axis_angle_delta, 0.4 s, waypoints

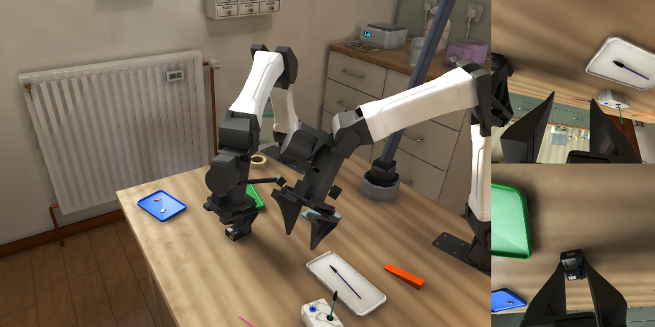R 403 -123 19, 17 -1 -98, 1 100 0, 35. L 373 40 74, 58 3 -81, -4 100 1, 63. Camera 856 426 617, -56 -66 -51, -76 65 0

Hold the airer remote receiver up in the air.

right position: 0.0 0.0 -0.2; rotation: -0.24 0.71 -0.66 0.5; gripper: 5.4
